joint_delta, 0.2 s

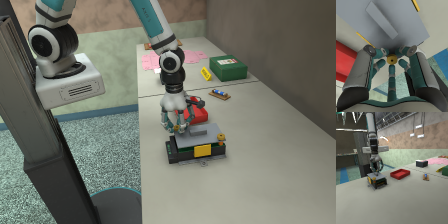R joints 40 29 129 0 22 167, 359 -252 92, 0 0 -100, -90 45 0, 35, tips 0 -26 147, 24 -8 147, 15 21 147, -15 21 147, -24 -8 147. Torso joints 796. Base. Camera 63 -825 555, 36 77 -52, 88 -47 -9

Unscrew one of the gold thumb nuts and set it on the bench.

R499500501497499505499t500501499i500500500m500501500r500500500l500500500 B500500500
